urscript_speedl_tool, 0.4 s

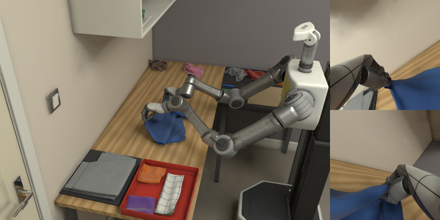R 3 1102 1882, -32 91 25, -50 -39 77, 0, tips 17 40 135, 26 54 136, 5 54 137, -12 51 131. L -103 1044 1591, -42 90 11, 87 43 -22, 0, tips 18 -46 135, 27 -56 136, 8 -54 135, -11 -51 132. Base. Camera 1195, 0 53 85, 100 0 0

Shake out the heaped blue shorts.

speedl(in_tool([0.039, 0.032, 0.075, 0.11, -0.03, -0.07]), a=5) # right
rq_move(255) # right
set_thumb([0.000, 0.000, 0.000]) # right
set_index([0.000, 0.000, 0.000]) # right
set_middle([0.000, 0.000, 0.000]) # right
set_ring([0.000, 0.000, 0.000]) # right
speedl(in_tool([0.003, -0.045, 0.088, -0.11, 0.00, 0.00]), a=5) # left
rq_move(255) # left
set_thumb([0.000, 0.000, 0.000]) # left
set_index([0.000, 0.000, 0.000]) # left
set_middle([0.000, 0.000, 0.000]) # left
set_ring([0.000, 0.000, 0.000]) # left
set_base([0.000, 0.000, 0.000])
